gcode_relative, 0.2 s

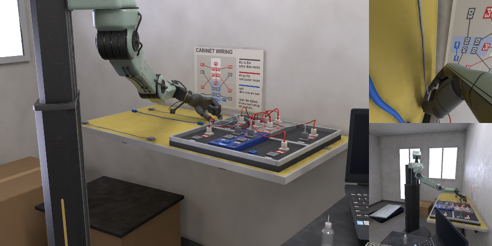R 536 578 14, 51 -64 -57, 79 62 0, 20, tips 19 29 148, 20 83 150, 8 52 90, -13 49 80. Base. Camera 61 -1481 531, 15 96 -24, 99 -16 -2

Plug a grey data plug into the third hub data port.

G91 G1 X0.3 Y-0.2 Z-0.7 A0.0 B0.0 C0.0 S18.9
M100 (thumb) -0.1 1.1 0.2
